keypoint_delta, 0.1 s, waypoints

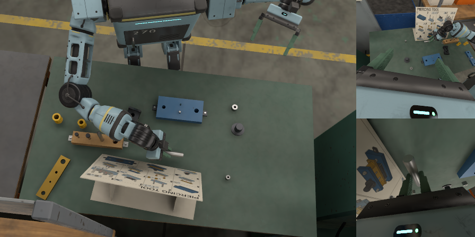R 36 1438 376, 50 86 -7, 13 0 99, 19. L 365 1040 652, -35 62 -70, -87 6 49, 110. Base. Camera 2349, 5 94 34, 100 -5 0

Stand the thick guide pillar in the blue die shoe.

R512472496488511541475511503 L500500500500500501499500500 B500500500
